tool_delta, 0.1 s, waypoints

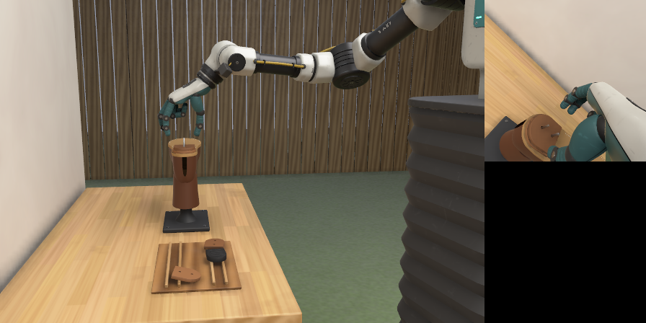R -156 166 1248, -9 99 7, -98 -7 -20, 59, tips 15 9 124, 24 84 126, 6 83 125, -10 41 63, -22 40 58. Base. Camera 420, 0 20 98, 100 0 0

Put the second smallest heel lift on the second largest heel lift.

R514508492491491483499t500500500i500499500m500500500r500500501l500500500 B500500500
